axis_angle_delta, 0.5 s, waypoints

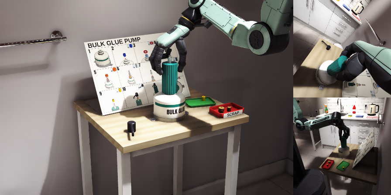R 550 112 191, 1 0 -100, 27 96 0, 60, tips 19 16 149, 31 95 150, 8 96 150, -13 48 80. Camera -647 963 607, 80 -50 -34, -53 -85 -1

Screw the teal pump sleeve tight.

position: 0.0 -0.1 0.0; rotation: -0.01 0.02 1.00 20.3; gripper: 5.2; thumb: 0.0 0.2 0.0; index: 0.0 -0.2 0.0; middle: 0.0 -1.0 0.0; ring: 0.0 0.0 0.0
